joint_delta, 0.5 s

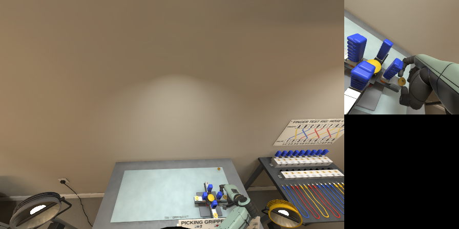R joints 52 10 76 31 -64 -58, 482 -335 109, 0 0 -100, 100 -2 0, 9, tips 9 36 129, 36 75 131, 8 54 89, -13 49 79. Torso joints 835. Base. Camera 117 5 1071, 80 5 -60, 7 -100 0

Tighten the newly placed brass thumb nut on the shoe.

R500500500500500500491t504508499i497491498m500500500r500500500 B500500500
